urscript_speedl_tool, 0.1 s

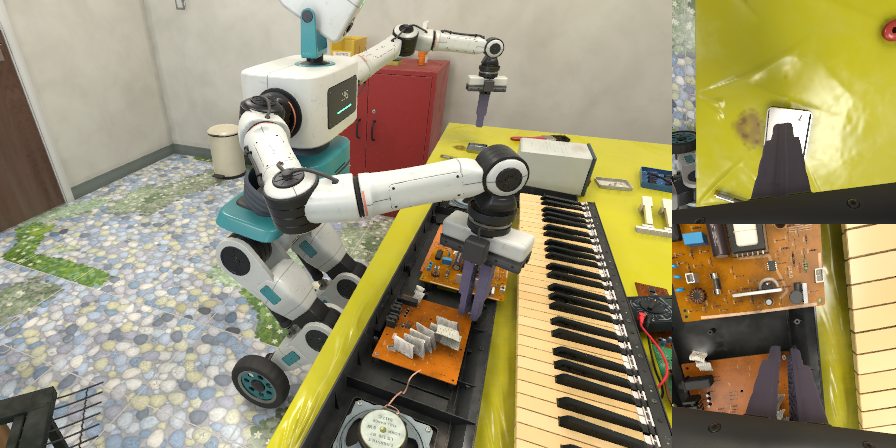R 233 479 538, 0 100 0, 76 0 -65, 10. L 529 424 1485, 0 100 0, 99 0 -11, 0. Base. Camera 516, 0 50 87, 100 0 0

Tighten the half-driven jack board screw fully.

speedl(in_tool([0.004, 0.000, 0.000, 0.00, 0.00, -2.06]), a=5) # right
rq_move(235) # right
speedl(in_tool([0.000, 0.000, 0.000, 0.00, 0.00, 0.00]), a=5) # left
rq_move(255) # left
set_base([0.000, 0.000, 0.00])
